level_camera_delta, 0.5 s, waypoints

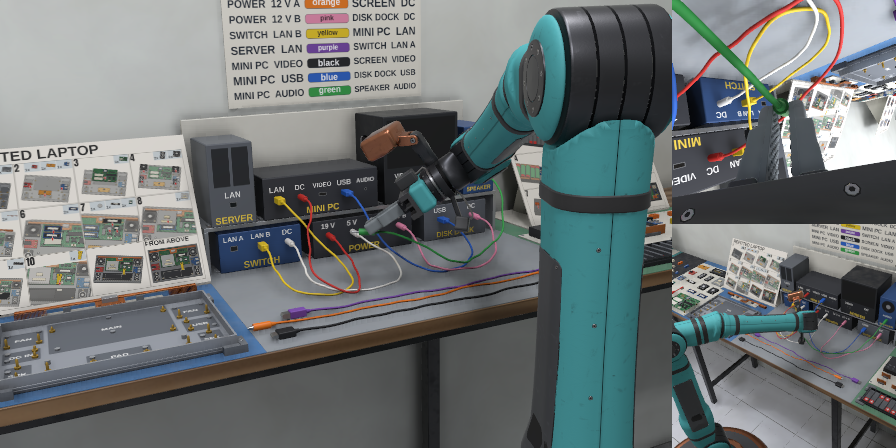R 55 303 1192, -82 56 12, -14 0 -99, 10. Camera 415, -1 24 97, 100 4 0

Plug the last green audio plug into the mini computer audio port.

R525465569501570500490
